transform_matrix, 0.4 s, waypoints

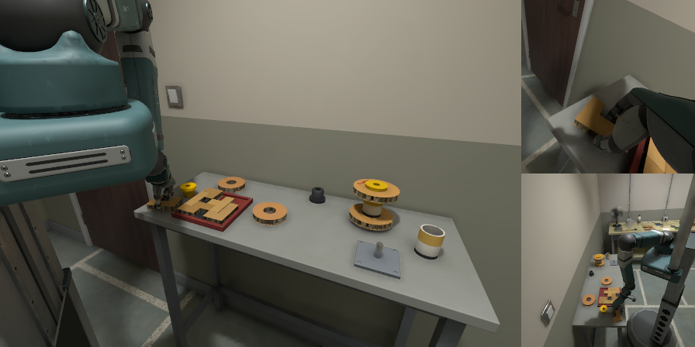R 182 404 21, -19 16 -97, 62 78 0, 18, tips 15 23 124, 15 68 125, 6 43 68. Base. Camera 113 -414 439, 45 81 -38, 87 -49 -1
matrix: -0.759 0.622 -0.191 0.182 0.602 0.783 0.156 0.404 0.247 0.004 -0.969 0.021; gripper: 0.018; thumb: 0.015 0.023 0.124; index: 0.015 0.068 0.125; middle: 0.006 0.043 0.068
base: 0.000 0.000 0.000

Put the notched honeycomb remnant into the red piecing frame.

matrix: -0.940 0.340 -0.015 0.180 0.340 0.940 0.010 0.405 0.017 0.004 -1.000 0.022; gripper: 0.003; thumb: 0.015 0.028 0.124; index: 0.015 0.064 0.125; middle: 0.006 0.043 0.069
